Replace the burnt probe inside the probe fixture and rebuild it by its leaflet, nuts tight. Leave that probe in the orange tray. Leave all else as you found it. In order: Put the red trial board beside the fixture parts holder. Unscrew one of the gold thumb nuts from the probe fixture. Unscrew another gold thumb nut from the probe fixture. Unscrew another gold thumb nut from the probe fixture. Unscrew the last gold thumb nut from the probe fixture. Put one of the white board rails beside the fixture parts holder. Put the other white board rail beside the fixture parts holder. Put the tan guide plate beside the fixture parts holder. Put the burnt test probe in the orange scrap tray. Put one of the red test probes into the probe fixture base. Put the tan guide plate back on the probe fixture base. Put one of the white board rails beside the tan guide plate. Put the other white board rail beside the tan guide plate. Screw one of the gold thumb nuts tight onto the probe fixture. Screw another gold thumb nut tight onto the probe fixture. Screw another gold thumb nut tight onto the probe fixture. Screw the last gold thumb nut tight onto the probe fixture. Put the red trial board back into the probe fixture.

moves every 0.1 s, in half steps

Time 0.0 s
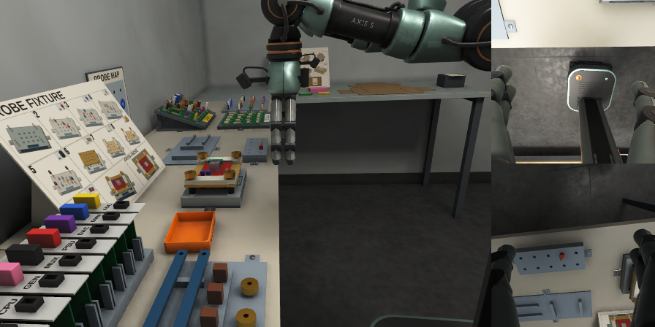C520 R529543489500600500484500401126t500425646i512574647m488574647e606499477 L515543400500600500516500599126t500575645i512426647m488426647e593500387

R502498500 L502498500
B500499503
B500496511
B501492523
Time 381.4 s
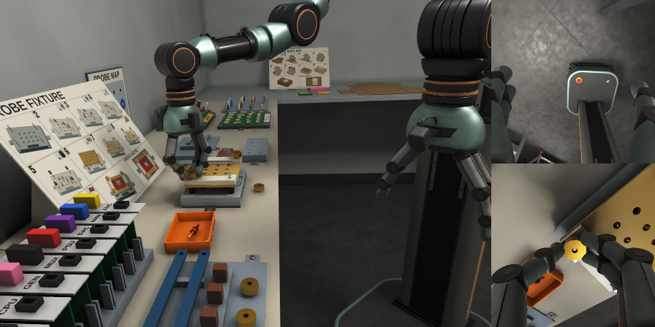C520 R465564424500600500569500573017t500482646i512516646m488517647e530490469 L561556355500600500440500580126t500575645i512426647m488426647e624512402

R504498501500470500500t500497500i500503500m500503500
R504498501500442502500t500497500i500503500m500504500
R504498501500416502500i500503500
R504498501500394500500
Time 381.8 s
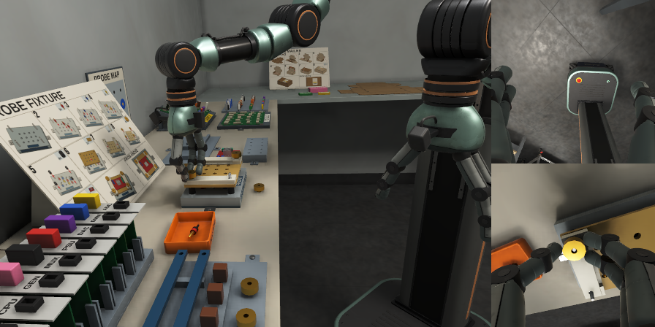C520 R465564424500600500535500594024t500479646i512519646m488520647e530491469 L561556355500600500440500580126t500575645i512426647m488426647e624512402

R504496501500388500500
R504496501500384500500t500499500i500501500
R504498501500384500500i500501500
R504498501500384500500
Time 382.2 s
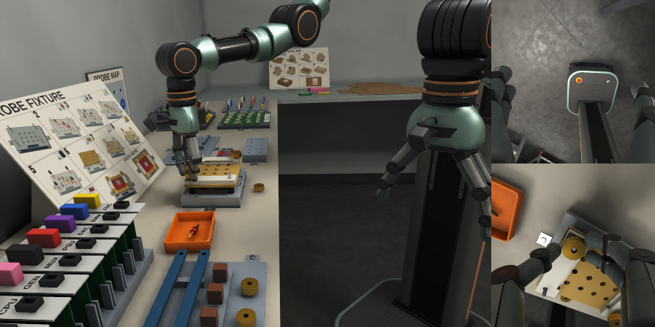C520 R466564424500600500445500584026t500478646i512521646m488521647e530491469 L561556355500600500440500580126t500575645i512426647m488426647e624512402

R504496501500384500500
R504496503500386500500
R504498503500384500500
R502498504500386500500
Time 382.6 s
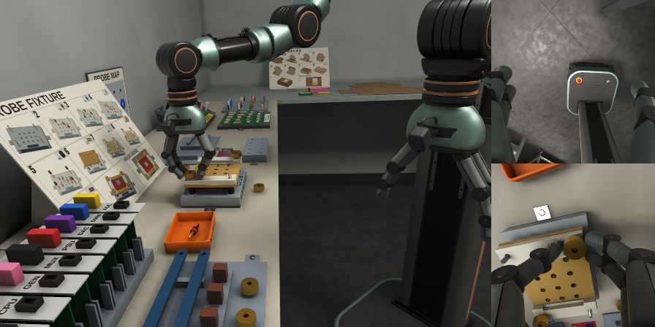C520 R466564424500600500401500514026t500478646i512521646m488521647e531491469 L561556355500600500440500580126t500575645i512426647m488426647e624512402

R502498504500384500500
R502496504500386500500
R502498504500384500500
R502498502500386500500
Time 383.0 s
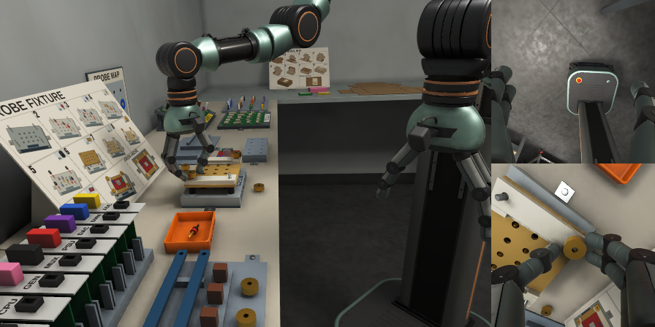C520 R466564424500600500424500435026t500478646i512521646m488521647e531492469 L561556355500600500440500580126t500575645i512426647m488426647e624512402

R502498502500384500500
R500496502500384500500
R500496502500384500500
R500496502500388500500
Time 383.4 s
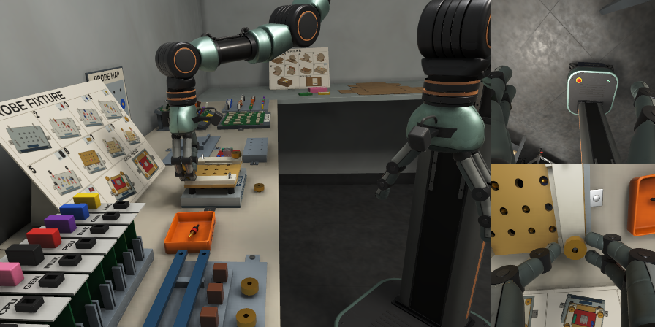C520 R465564425500600500498500400026t500478646i512521646m488521647e530491469 L561556355500600500440500580126t500575645i512426647m488426647e624512402

R502498500500384500500
R502498500500386500500
R502496500500384500500
R502496500500386500500
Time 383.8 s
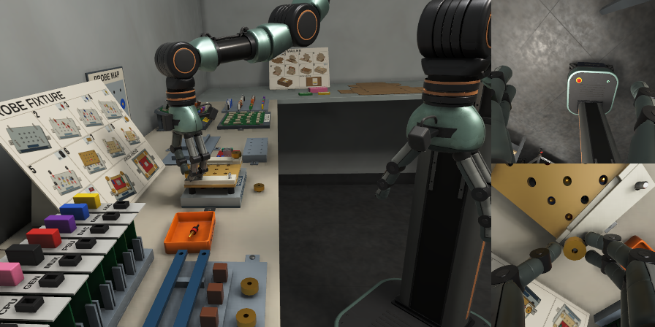C520 R465564424500600500573500432026t500478646i512521646m488521647e530491469 L561556355500600500440500580126t500575645i512426647m488426647e624512402

R502498500500388500500
R502498500500426500500
hold
R502496502
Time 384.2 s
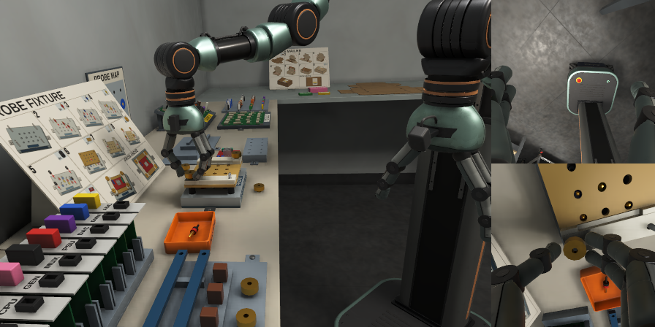C520 R465564424500600500595500469026t500478646i512521646m488521647e530490469 L561556355500600500440500580126t500575645i512426647m488426647e624512402

R502496502498500500500
hold
hold
R504498501t500504500i500497500m500496500
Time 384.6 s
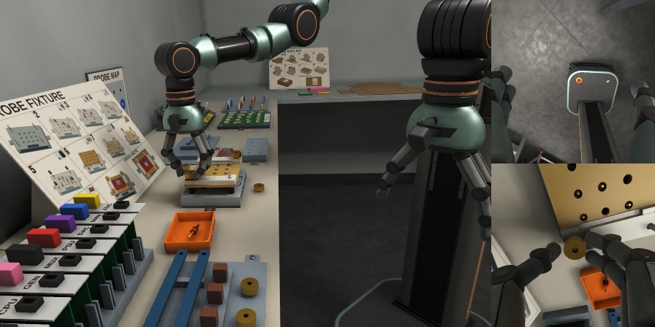C520 R465564424500600500595500469026t500478646i512521646m488521647e530491469 L561556355500600500440500580126t500575645i512426647m488426647e624512402

Rt500505500i500495500m500494500
Rt500505500
R502498502500506500500t500502500i500495500m500496500
R502498502500528500500t500508497i500495498m500494498
